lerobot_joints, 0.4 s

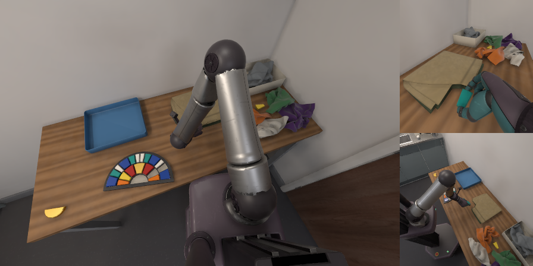R joints -13 54 30 122 68 -66 29, 471 169 76, 51 27 -82, 44 -90 -2, 27, tips 15 18 124, 14 75 125, 6 45 63, -10 43 56, -22 42 51. Torso joints 755. Base. Camera 8 150 803, 49 -4 -87, -7 -100 0
{"j1.pos": -13.2, "j2.pos": 53.8, "j3.pos": 29.8, "j4.pos": 122.1, "j5.pos": 67.8, "j6.pos": -65.8, "j7.pos": 29.3, "grip.pos": 29, "thumb_x.pos": 14.8, "thumb_y.pos": 17.6, "thumb_z.pos": 124.3, "index_x.pos": 14.3, "index_y.pos": 74.7, "index_z.pos": 125.0, "middle_x.pos": 6.2, "middle_y.pos": 45.3, "middle_z.pos": 62.9, "ring_x.pos": -10.4, "ring_y.pos": 43.1, "ring_z.pos": 55.8, "little_x.pos": -22.0, "little_y.pos": 41.8, "little_z.pos": 51.1, "t1.pos": 755.0, "forward.pos": 0.0, "left.pos": 0.0, "turn_left.pos": 0.0}

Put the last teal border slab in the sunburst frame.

{"j1.pos": -30.0, "j2.pos": 58.2, "j3.pos": 38.3, "j4.pos": 125.9, "j5.pos": 75.7, "j6.pos": -78.4, "j7.pos": 39.1, "grip.pos": 13, "thumb_x.pos": 15.5, "thumb_y.pos": 32.4, "thumb_z.pos": 122.0, "index_x.pos": 16.1, "index_y.pos": 60.0, "index_z.pos": 122.2, "middle_x.pos": 6.3, "middle_y.pos": 44.9, "middle_z.pos": 62.7, "ring_x.pos": -10.6, "ring_y.pos": 43.4, "ring_z.pos": 55.5, "little_x.pos": -21.3, "little_y.pos": 40.9, "little_z.pos": 51.9, "t1.pos": 754.6, "forward.pos": 0.0, "left.pos": 0.0, "turn_left.pos": 0.0}
